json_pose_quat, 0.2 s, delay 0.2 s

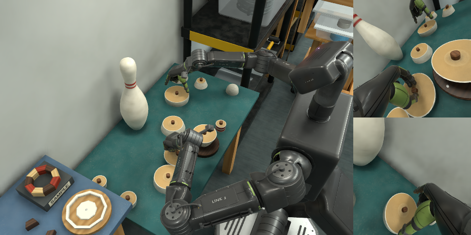R 633 -242 79, 0 0 -100, 100 0 0, 71, tips 15 -12 123, 15 105 124, 6 44 74, -10 40 66, -22 39 60. L 458 75 48, 0 0 -100, -90 44 0, 20, tips 15 -30 124, 24 -65 125, 6 -67 124, -10 -40 65, -22 -40 59. Base. Camera 78 777 1128, 32 -59 -74, -88 -47 -1
{"right": {"position": [0.633, -0.242, 0.079], "rotation": [0.001, -0.708, -0.706, 0.002], "gripper": 0.071, "thumb": [0.015, -0.012, 0.123], "index": [0.015, 0.105, 0.124], "middle": [0.006, 0.044, 0.074], "ring": [-0.010, 0.040, 0.066], "little": [-0.022, 0.039, 0.060]}, "left": {"position": [0.458, 0.075, 0.048], "rotation": [0.001, 0.531, -0.847, -0.001], "gripper": 0.020, "thumb": [0.015, -0.030, 0.124], "index": [0.024, -0.065, 0.125], "middle": [0.006, -0.067, 0.124], "ring": [-0.010, -0.040, 0.065], "little": [-0.022, -0.040, 0.059]}, "base": [0.000, 0.000, 0.000]}

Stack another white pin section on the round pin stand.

{"right": {"gripper": 0.072, "middle": [0.006, 0.044, 0.075]}, "left": {"position": [0.458, 0.076, 0.046], "gripper": 0.026, "index": [0.023, -0.065, 0.126], "middle": [0.005, -0.066, 0.126], "ring": [-0.011, -0.040, 0.066], "little": [-0.021, -0.039, 0.060]}}
